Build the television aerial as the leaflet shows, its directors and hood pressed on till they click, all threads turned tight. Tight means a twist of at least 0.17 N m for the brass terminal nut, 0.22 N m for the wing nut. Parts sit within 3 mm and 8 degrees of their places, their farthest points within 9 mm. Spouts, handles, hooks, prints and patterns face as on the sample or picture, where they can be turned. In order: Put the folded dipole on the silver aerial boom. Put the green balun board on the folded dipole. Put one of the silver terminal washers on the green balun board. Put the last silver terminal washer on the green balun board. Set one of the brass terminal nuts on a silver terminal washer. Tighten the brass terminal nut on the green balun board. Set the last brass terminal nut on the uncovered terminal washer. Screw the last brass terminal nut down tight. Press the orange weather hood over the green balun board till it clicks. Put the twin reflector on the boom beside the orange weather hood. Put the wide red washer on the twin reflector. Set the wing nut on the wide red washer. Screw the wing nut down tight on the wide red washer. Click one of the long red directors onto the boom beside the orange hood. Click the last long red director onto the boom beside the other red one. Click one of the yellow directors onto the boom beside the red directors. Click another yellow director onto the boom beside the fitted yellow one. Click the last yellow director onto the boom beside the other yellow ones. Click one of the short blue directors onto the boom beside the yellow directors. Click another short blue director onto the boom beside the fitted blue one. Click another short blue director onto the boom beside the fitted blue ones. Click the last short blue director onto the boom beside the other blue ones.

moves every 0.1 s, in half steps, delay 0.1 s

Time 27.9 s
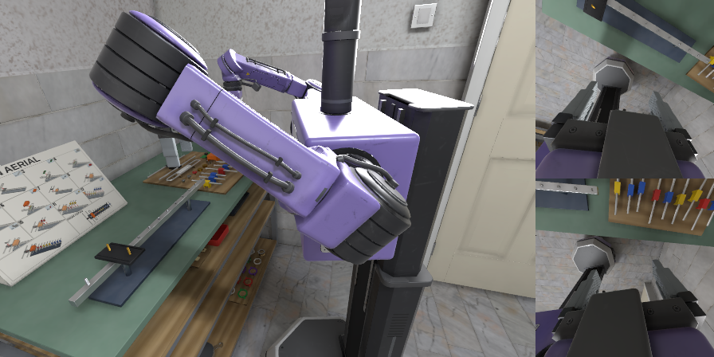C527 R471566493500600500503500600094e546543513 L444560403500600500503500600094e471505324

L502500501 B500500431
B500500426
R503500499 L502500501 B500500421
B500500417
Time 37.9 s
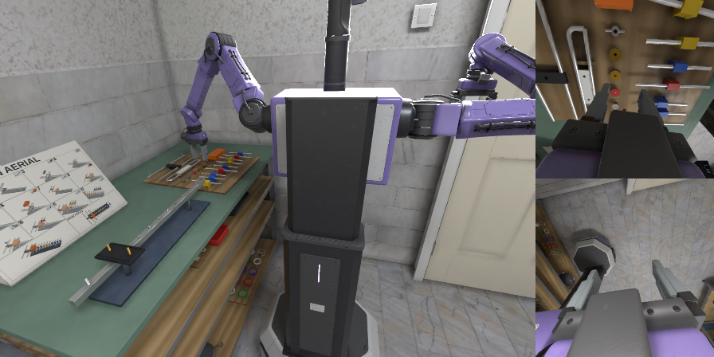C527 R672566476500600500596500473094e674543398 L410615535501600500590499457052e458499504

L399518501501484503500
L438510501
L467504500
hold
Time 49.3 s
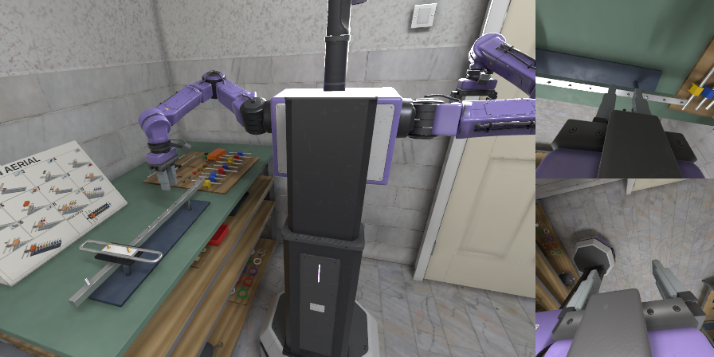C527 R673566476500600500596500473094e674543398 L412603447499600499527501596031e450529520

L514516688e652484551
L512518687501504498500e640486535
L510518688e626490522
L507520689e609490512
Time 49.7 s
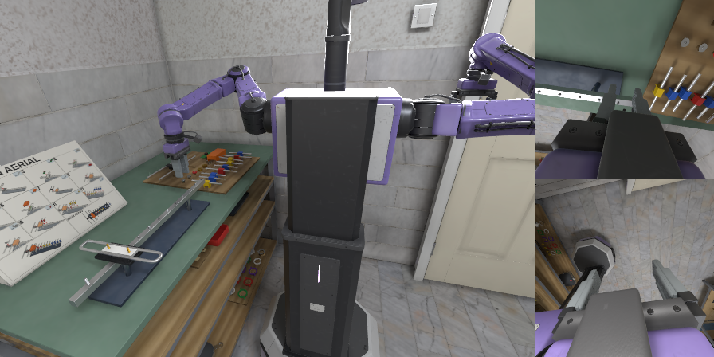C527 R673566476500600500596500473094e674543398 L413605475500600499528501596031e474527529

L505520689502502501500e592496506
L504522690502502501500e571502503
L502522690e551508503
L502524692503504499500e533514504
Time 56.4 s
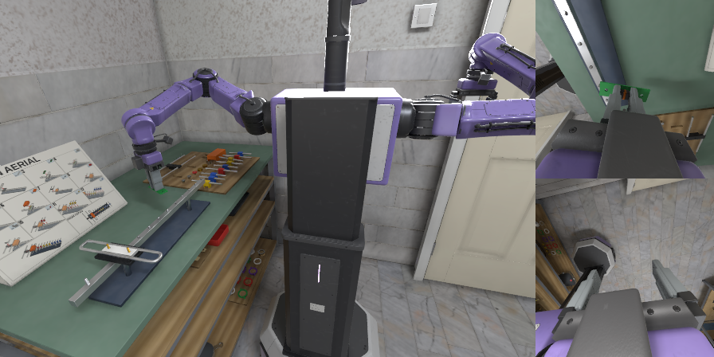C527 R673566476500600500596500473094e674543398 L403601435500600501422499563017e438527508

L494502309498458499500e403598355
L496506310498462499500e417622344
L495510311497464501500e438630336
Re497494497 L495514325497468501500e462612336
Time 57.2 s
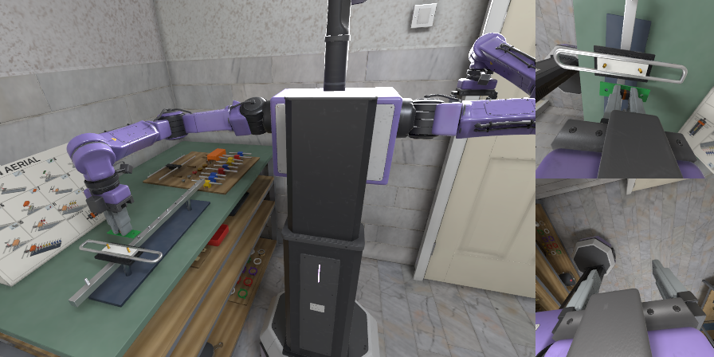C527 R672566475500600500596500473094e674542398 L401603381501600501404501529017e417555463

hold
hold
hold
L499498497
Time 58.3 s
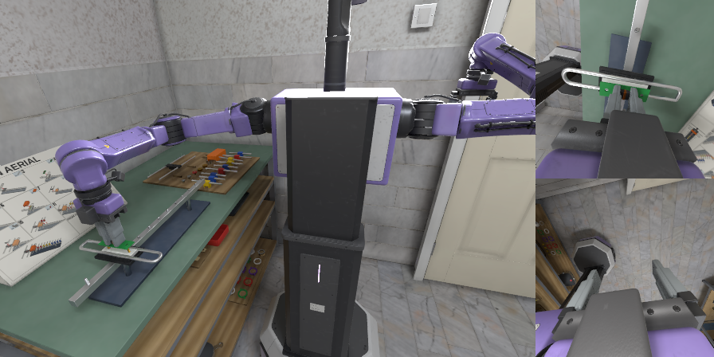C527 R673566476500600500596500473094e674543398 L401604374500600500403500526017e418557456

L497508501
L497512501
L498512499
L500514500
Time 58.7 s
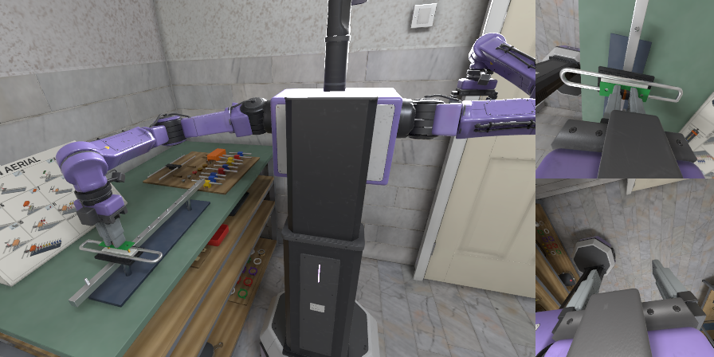C527 R673566476500600500596500473094e674543398 L401605374500600500403500526017e418557456

L500514500499500502500
L500514500
L500514500
L500514500
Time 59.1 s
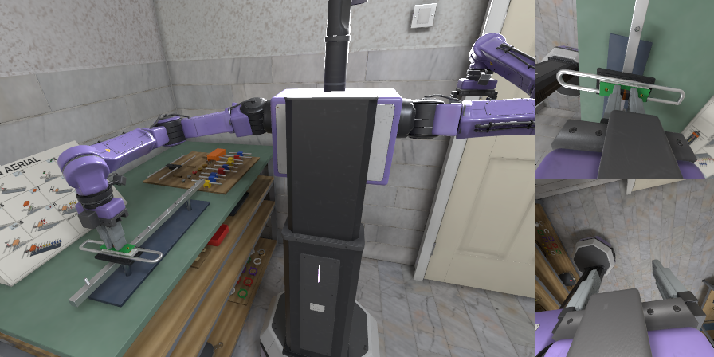C527 R673566476500600500596500473094e674543398 L401607374500600500403500526017e418557456

L500514500
L500514500
L500510500
hold
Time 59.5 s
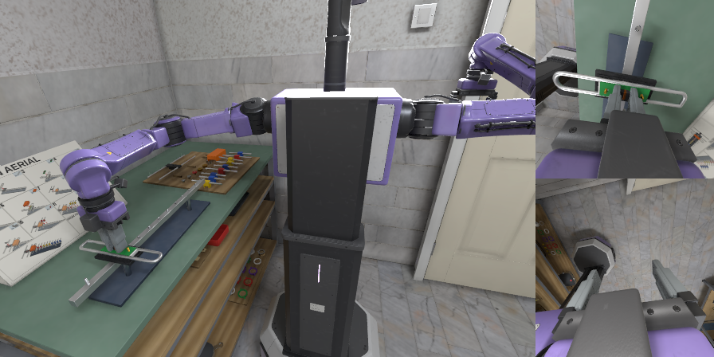C527 R673566476500600500596500473094e674543398 L401609374500600500403500526017e418558456

L500500500
hold
hold
hold
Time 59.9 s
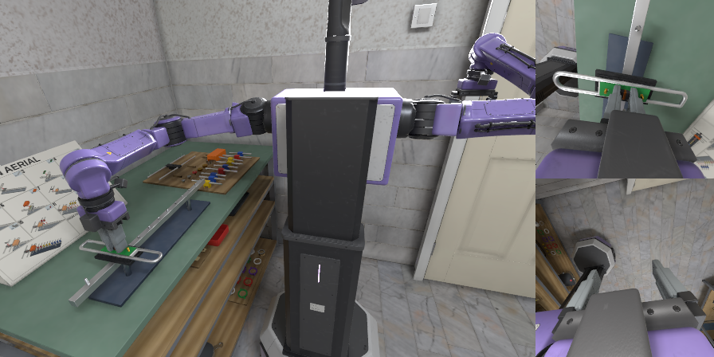C527 R673566476500600500596500473094e674543398 L401609374500600500403500526017e418558456

hold
hold
L500500500500500500510
hold
hold
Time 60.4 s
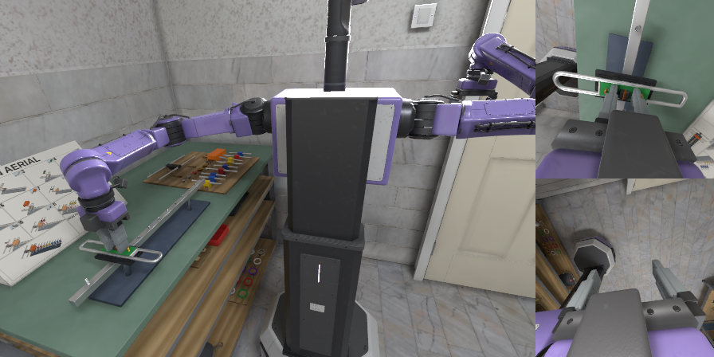C527 R673566476500600500596500473094e674543398 L401609374500600500403500526027e418558456

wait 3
L501482503
L501466513500500500505
L500452548500502500500
L501452590500506500500
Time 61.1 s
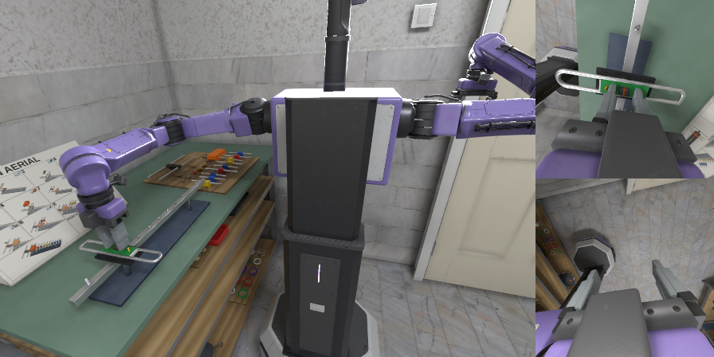C527 R673566476500600500596500473094e674543398 L401607375500600500403500526032e418557457

L501464634500510500500
L502480666501516498500
L503496683501522498500
L504508690501526498500
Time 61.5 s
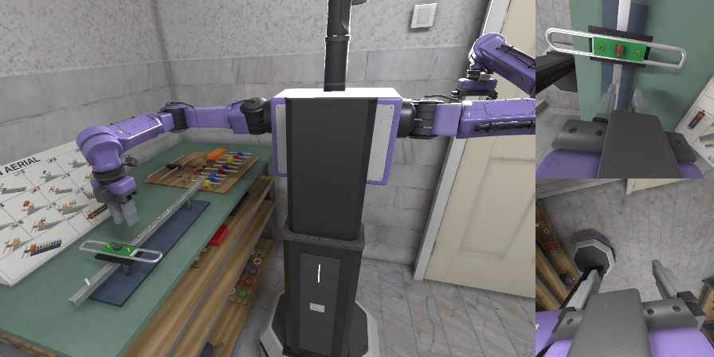C527 R673566476500600500596500473094e674543398 L401601394499600499405499531032e418550473

L505516693501528498500e579428665
L505522693501530498500
L506526691501532498500
L506530691501534498500
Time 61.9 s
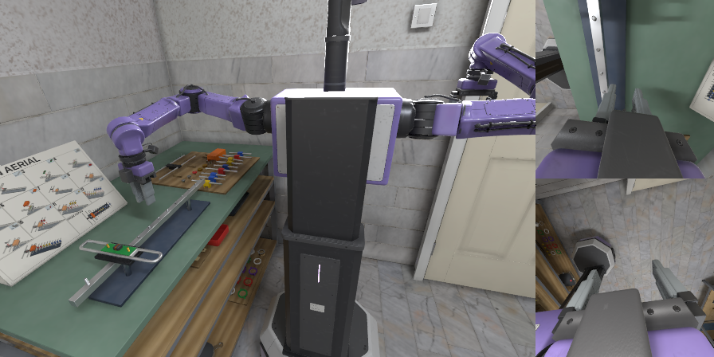C527 R673566476500600500596500473094e674543398 L401604424499600499410500544032e428540499

L505532689501536498500e620472613
L505534689501536498500e624482600
L505534689501536498500e624488584
L505536689501534498500e620490569
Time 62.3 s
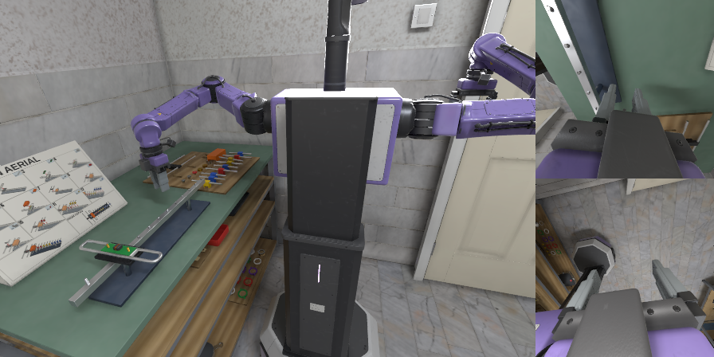C527 R673566476500600500596500473094e674542398 L401608453500600499420500560032e446534518

L505536689501534498500e615494556
L503538688502532501500e604496542
L503538688502530501500e596502535
L504538686502528501500e583508526
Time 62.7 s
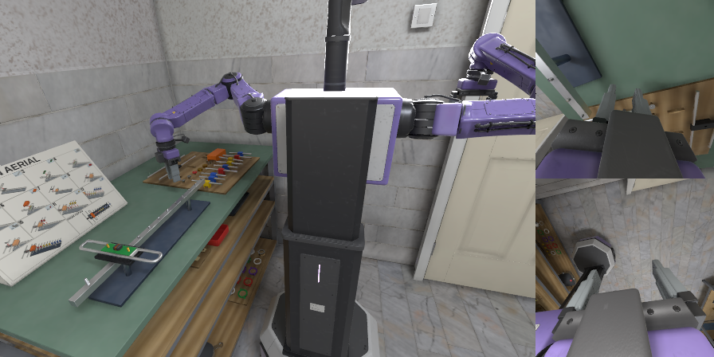C527 R673566476500600500596500473094e674543398 L401614482500600499432501574032e464533528

L503534674501524498500e568508520
L504530657501520498500e549512513
L503524624503514499500
L503516591502510501500
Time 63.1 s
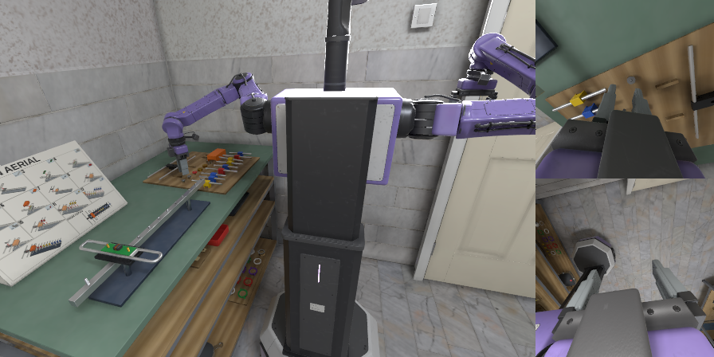C527 R673566476500600500596500473094e674543398 L402619508501600499442501582032e476535532

L500508553
L500504529
hold
hold
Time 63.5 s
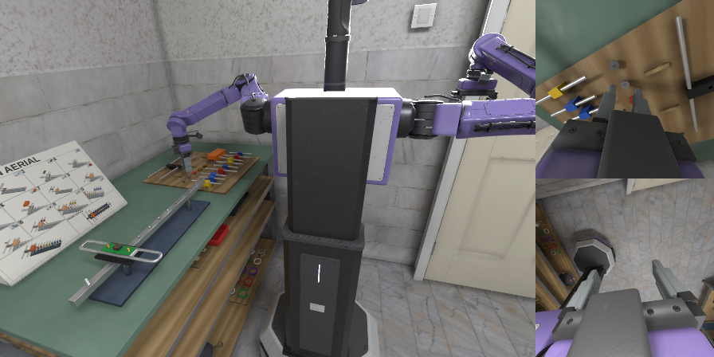C527 R673566476500600500596500473094e674543398 L402621517500600500445500583032e479535533

hold
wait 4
L499510497
L498522495
L498532495
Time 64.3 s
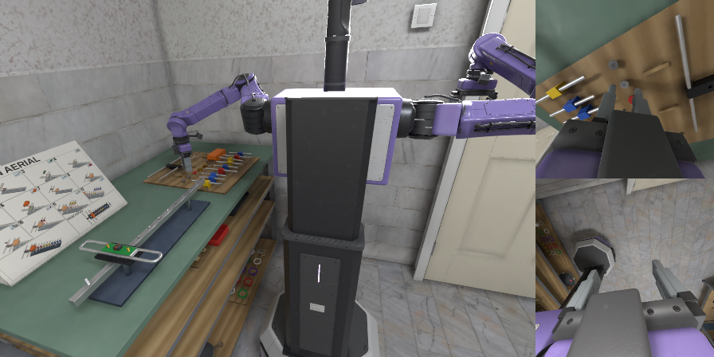C527 R673566476500600500596500473094e674543398 L402622518500600500445500583032e479535533

L499538497e490522502
L500534500e490524502
L500530500
L500522500
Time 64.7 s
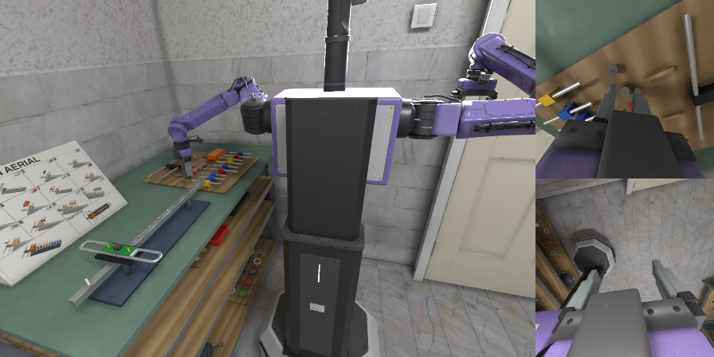C527 R673566476500600500596500473094e674543398 L402627517500600500445500583032e477538533

hold
L500508500
hold
hold
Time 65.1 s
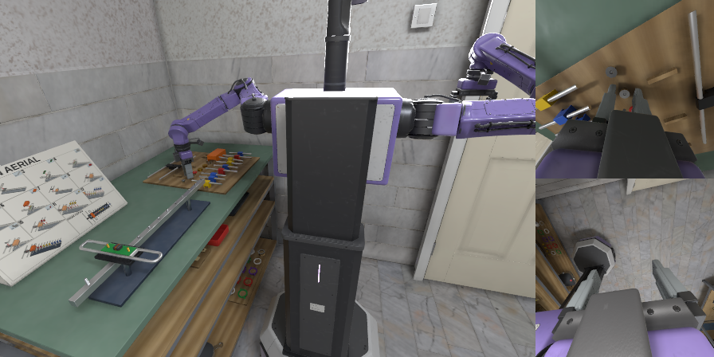C527 R673566476500600500596500473094e674543398 L402629517500600500445500583032e477540533

hold
L500500500500500500468
hold
hold
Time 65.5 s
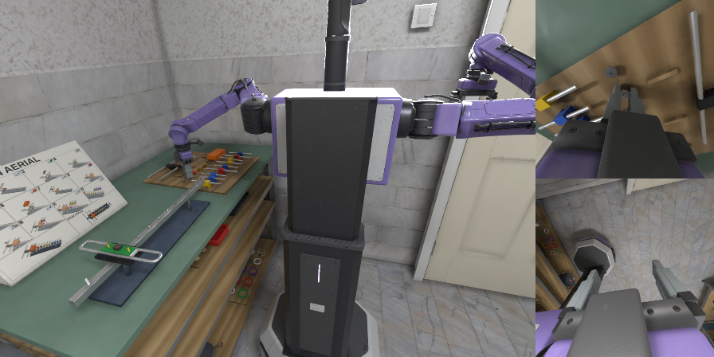C527 R673566476500600500596500473094e674543398 L402629517500600500445500583017e477540533

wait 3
L500482496
L499464488
L497448457e498474495
L495442419500504500500e488472492
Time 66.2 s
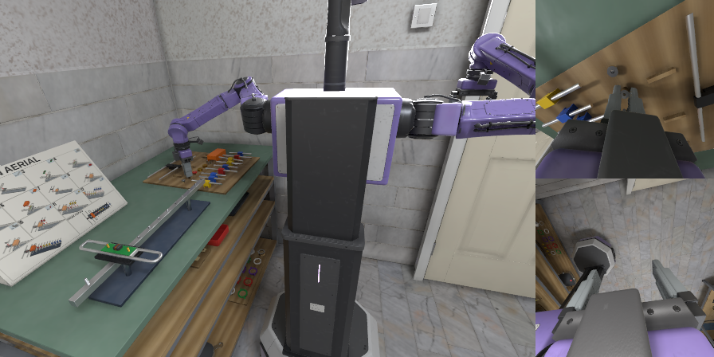C527 R673566476500600500596500473094e674543398 L402627516500600500445500584016e477539533

L492442376500508500500e470478489
L489444344501514498500e449484486
L488448326499520497500e430490480
L487452319498524499500e416500473
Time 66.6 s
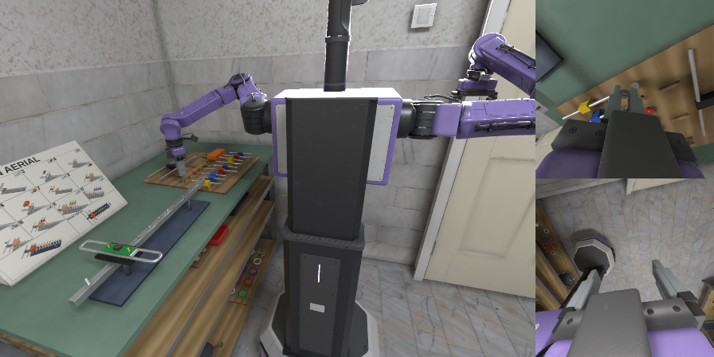C527 R673566476500600500596500473094e674543398 L400618498500600500449500586016e473535532

L489456315498528499500e406506466
L489460315500530500500e394514457
L490464313500532500500e385518444
L488466313500532500500e380522431
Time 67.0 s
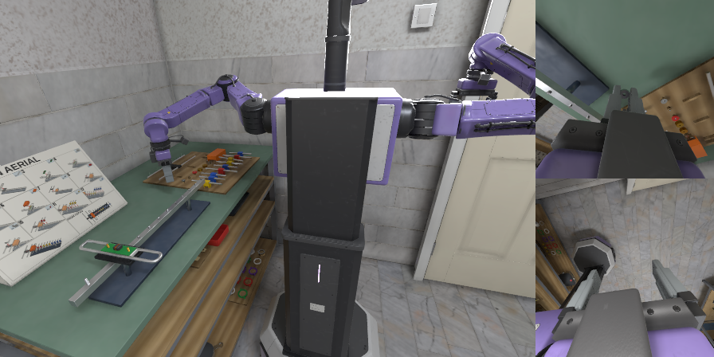C527 R673566476500600500596500473094e674543398 L399611470501600501462500593016e459535527

L488470313497534501500e378526415
L489472311497534501500e381528403
L489474311497534501500e383532384
L489476311498534499500e391538372
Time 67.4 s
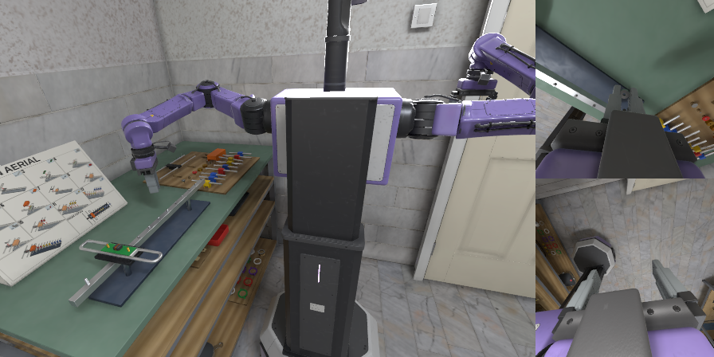C527 R673566476500600500596500473094e674543398 L397606441500600500479500598016e441538515

L489480311500534500500
L489484311499532502500
L489490309499530502500
L489496311497528501500
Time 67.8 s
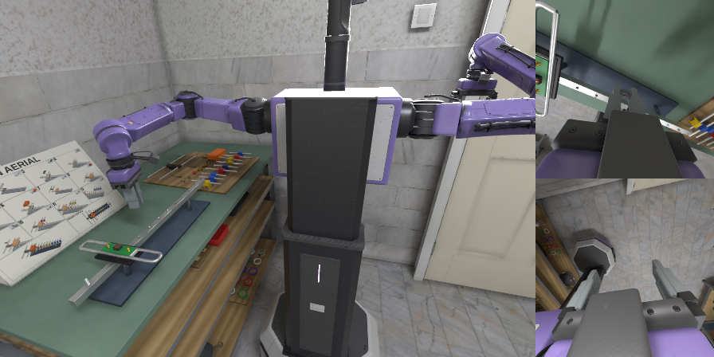C527 R672566476500600500596500473094e674542398 L395603412501600501497499600016e424544494

L489504324497524501500
L490510342497520501500
L492512376499514502500
L492514411
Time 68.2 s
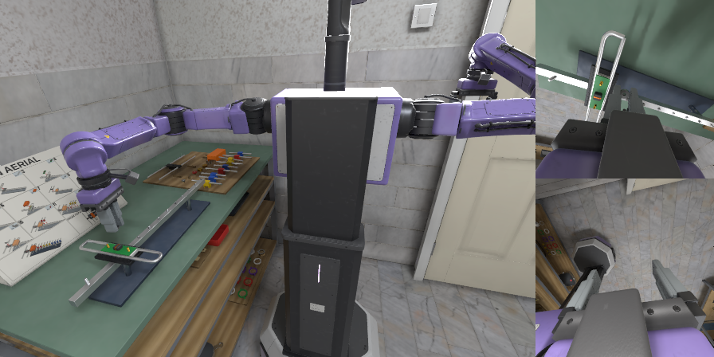C527 R673566475500600500596500473094e674542398 L394603385501600500510500600016e417552468

L494510449499504502500
hold
hold
hold
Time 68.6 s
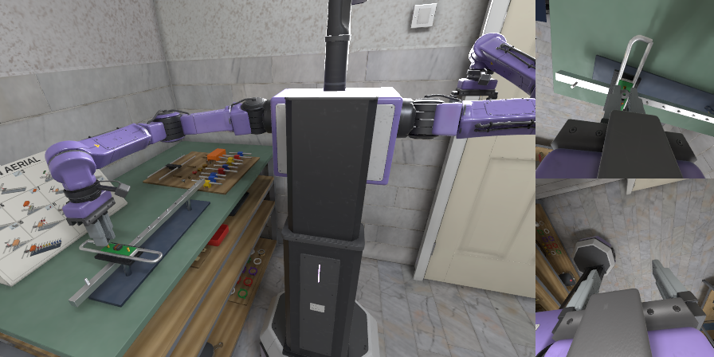C527 R673566476500600500596500473094e674542398 L393605376501600500512500599016e417554457

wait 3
L500500500
hold
hold
L500502500
L498506499500502500500
L498510499
L500512500
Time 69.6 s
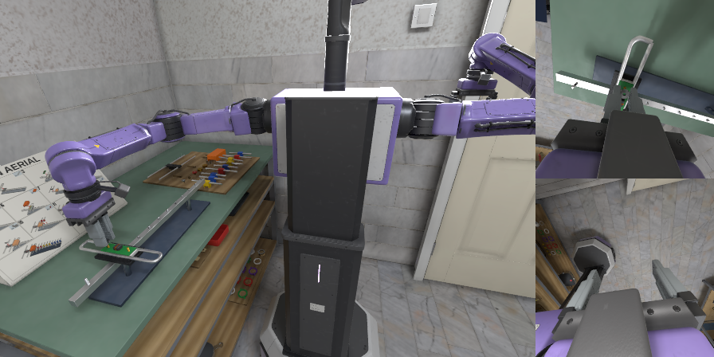C527 R673566476500600500596500473094e674542398 L393605376500600500512500599016e417554457

L500514500
L500514500
L500514500
L500516500
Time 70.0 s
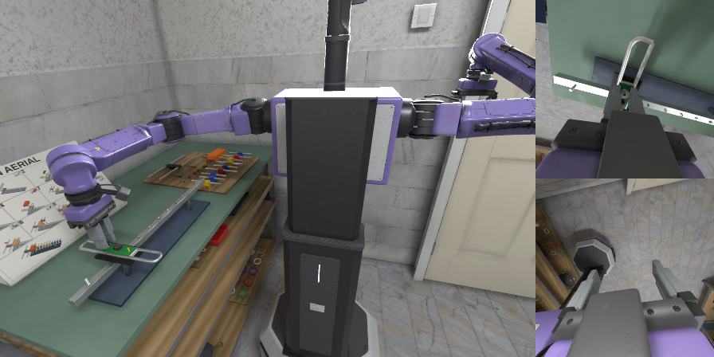C527 R673566476500600500596500473094e674542398 L393607376500600500513500599016e417554456

L500516500
L500516500
L500512500
L500500500
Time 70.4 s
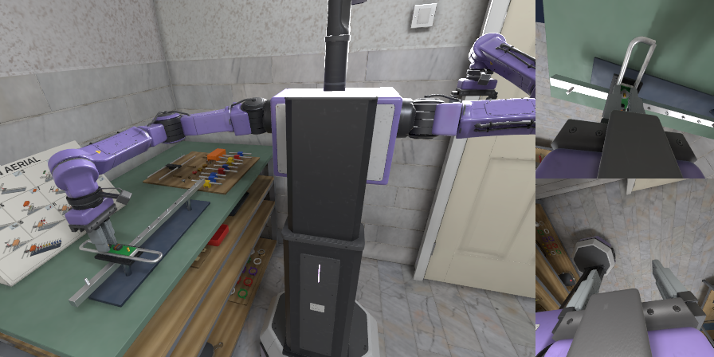C527 R673566476500600500596500473094e674542398 L393610376500600500513500599016e417555456

hold
hold
hold
hold
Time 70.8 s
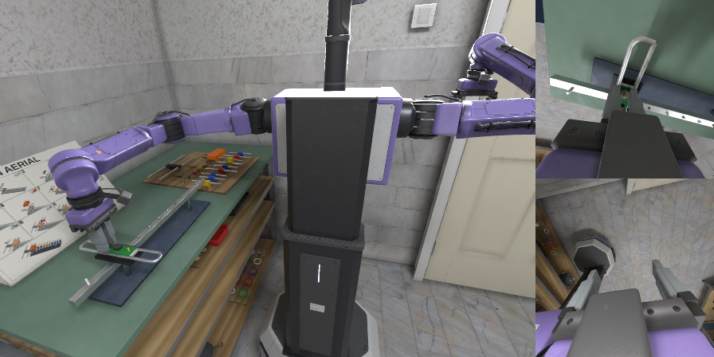C527 R673566476500600500596500473094e674542398 L393610376500600500513500599016e417555456

hold
L500500500500500500512
hold
hold
hold
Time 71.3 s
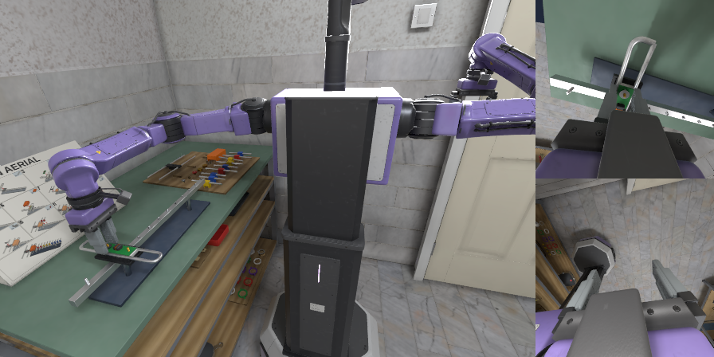C527 R673566476500600500596500473094e674542398 L393610376500600500513500599028e417555456

L500482504
L501464513501500503504
L502450549
L505450592
L506466639500502500500
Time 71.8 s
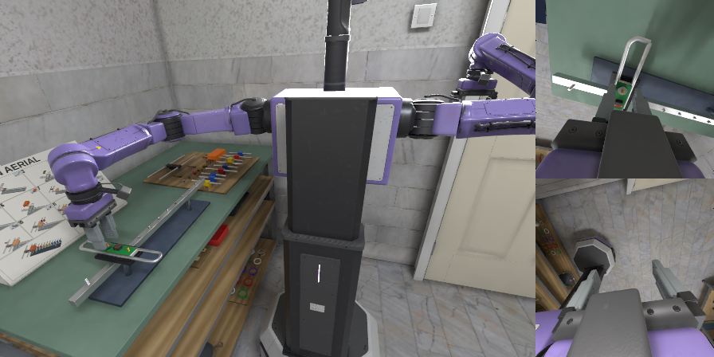C527 R672566476500600500596500473094e674542398 L393606378499600500513500599032e417553458

L507482670
L508502688501502498500
L510512693501502498500
L512522694501504498500
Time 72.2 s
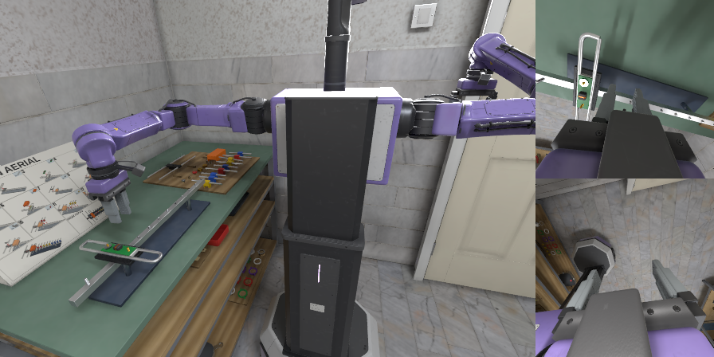C527 R673566476500600500596500473094e674542398 L393601401499600499514501599032e419548481

L512526694
L512532694501504498500
L512536694
L512538692503504499500
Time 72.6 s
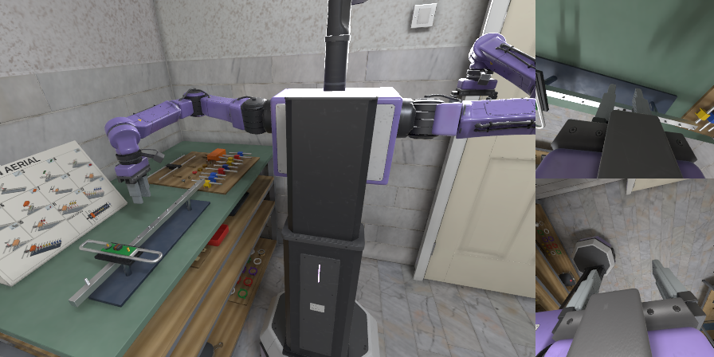C527 R673566476500600500596500473094e674542398 L395605430499600499515501599032e432544506

L512538692503504499500
L511540691e621482583
L511540691501504498500e616486568
L511542691500504500500e611494555
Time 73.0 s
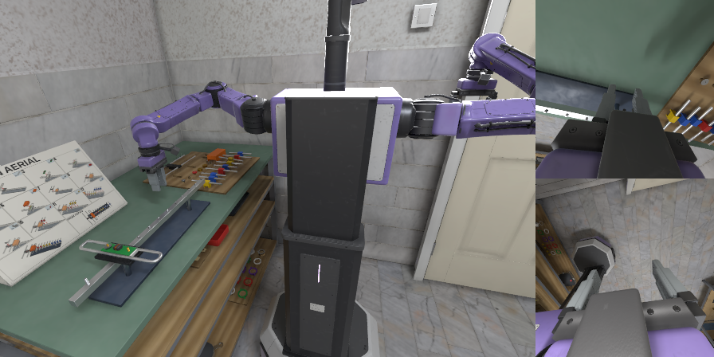C527 R673566476500600500596500473094e674542398 L396611460499600500517500599032e450540522

L510540688e603498544
L509538675502504501500e588500533
L507534659e571502523
L507526626e553500515
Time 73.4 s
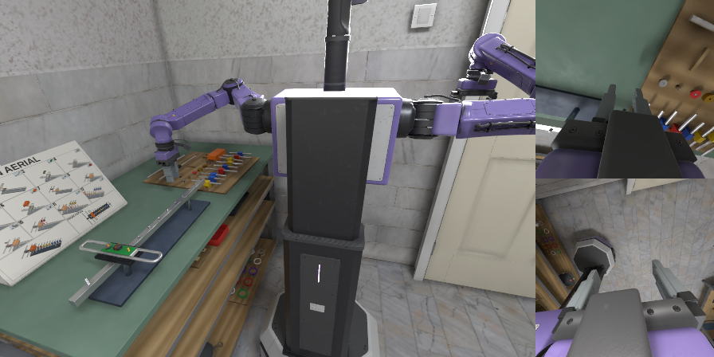C527 R673566476500600500596500473094e674542398 L397617489499600499519501598032e467539531

L506518593e535502509
L504510554
hold
L500502511
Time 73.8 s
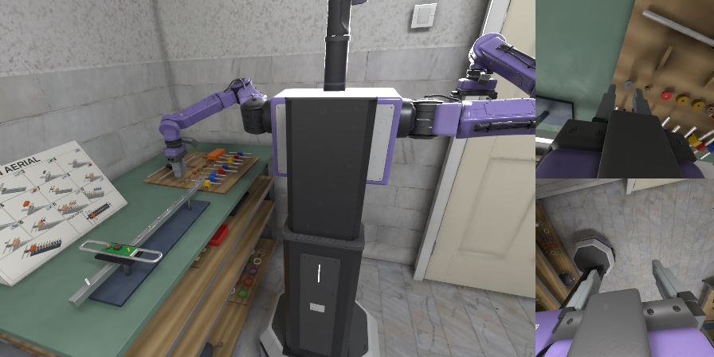C527 R673566476500600500596500473094e674542398 L398621506499600500520500598032e474539533

hold
hold
hold
hold
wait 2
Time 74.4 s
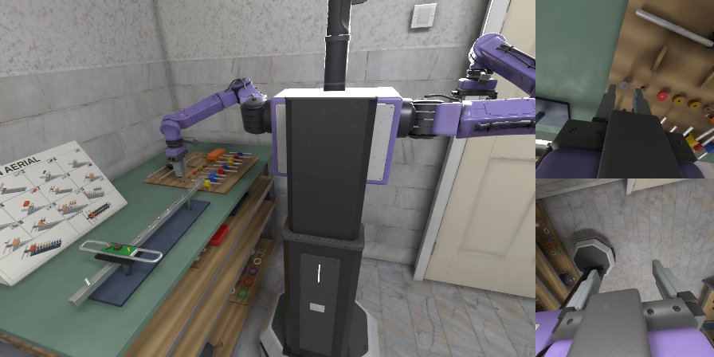C527 R673566476500600500596500473094e674542398 L398621507499600500520500598032e474539533

L501510498
L502522496498500499500
L502532496
L501538498
L500536500
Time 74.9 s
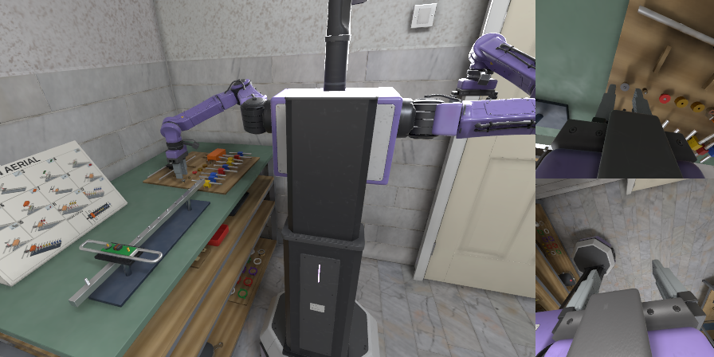C527 R673566476500600500596500473094e674542398 L398624507500600500520500598032e473541533

L500530500
L500520500
L500512500
L500508500
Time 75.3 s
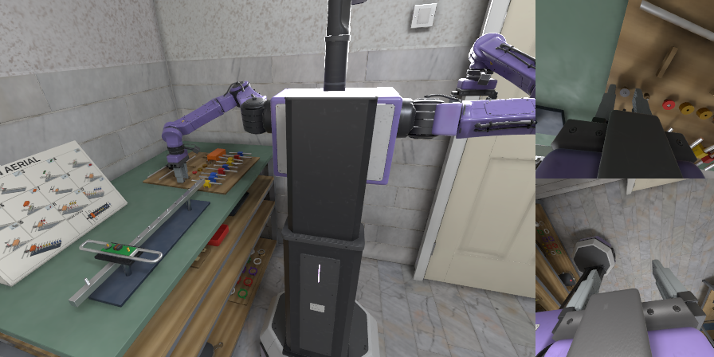C527 R673566476500600500596500473094e674542398 L398629507500600500520501598032e472543533

L500504500
hold
hold
L500500500501500498468
Le502506501
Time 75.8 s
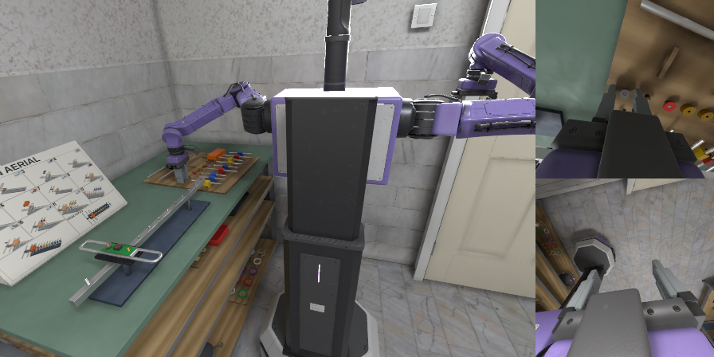C527 R673566476500600500596500473094e674542398 L398629507500600500520500598032e472543533

hold
hold
hold
hold
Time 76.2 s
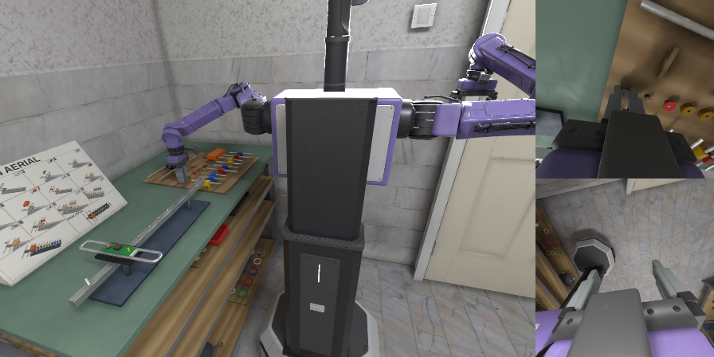C527 R673566476500600500596500473094e674543398 L398629507500600500520500598016e472544533

L499484497
L500466489
L502450461
L505442425e491476496
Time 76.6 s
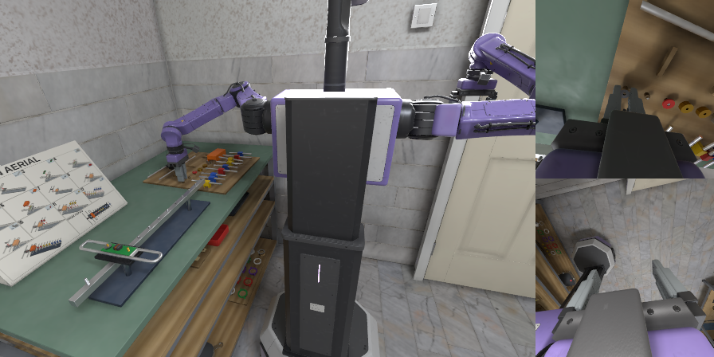C527 R673566476500600500596500473094e674543398 L398627506500600500520500598016e472543532

L509442383e474480490
L511444354e459488488
L513448335500498500500e439492479
L514452327e426498473
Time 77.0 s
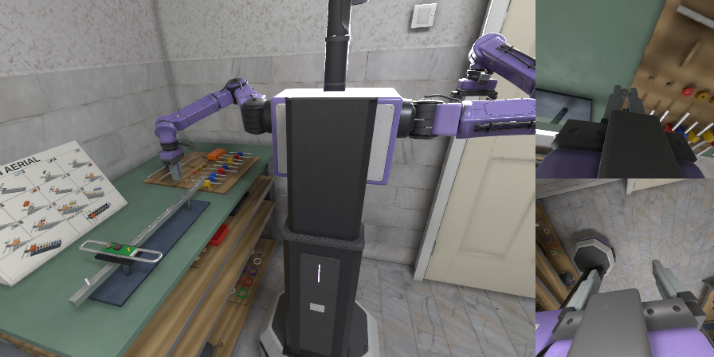C527 R673566476500600500596500473094e674543398 L399618489500600500520500598016e469539531

L514456322e410502462
L514460322498496499500e399506450
L515462320e392510438
L513466320e387514425
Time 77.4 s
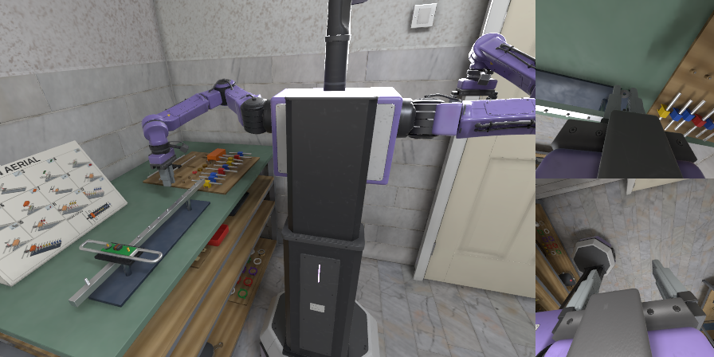C527 R673566476500600500596500473094e674542398 L401611462500600501518500598016e456539526

L514468318499496502500e384518411
L514470318e387520396
L514474318499496502500e390526383
L514478318
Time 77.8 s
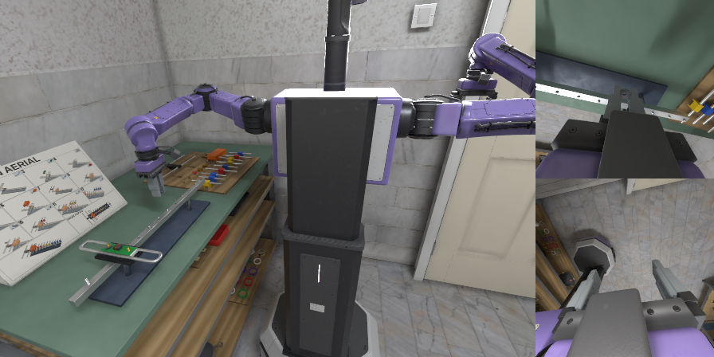C527 R673566476500600500596500473094e674542398 L404606434500600501517499599016e438541513

L514480318498496499500
L515484316
L515490316497496501500
L515496320
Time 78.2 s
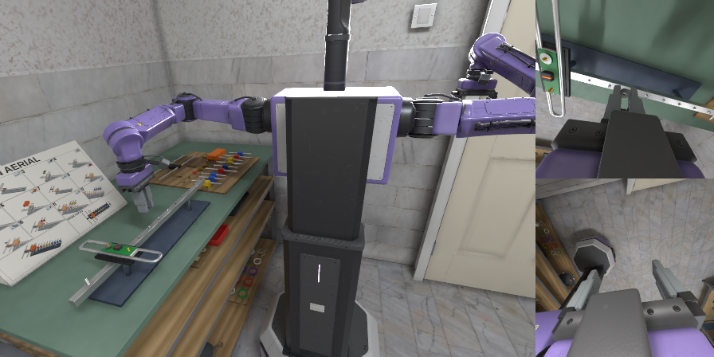C527 R673566476500600500596500473094e674542398 L406603406500600501515499599016e423546491

L512502332
L512508352499498502500
L509514383e496526386
L505516417e502522418
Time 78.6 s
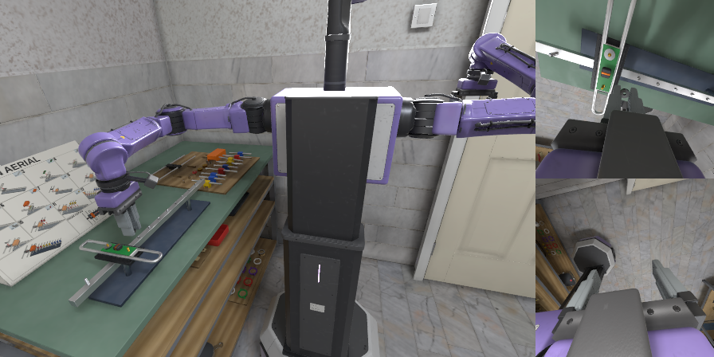C527 R673566476500600500596500473094e674542398 L408603380500600500514500599016e417551466

L502512452
L499506478
hold
hold
